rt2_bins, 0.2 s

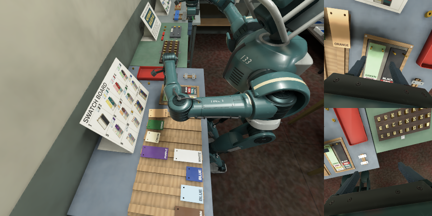R 333 -377 1088, 0 0 -100, -1 -100 0, 110. L 428 -43 879, 0 0 -100, -1 -100 0, 66. Base. Camera 361 584 1515, 12 -60 -79, -99 -13 -5

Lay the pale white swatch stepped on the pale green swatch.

0 128 128 128 128 128 128 0 120 165 127 128 128 128 102 128 128 128
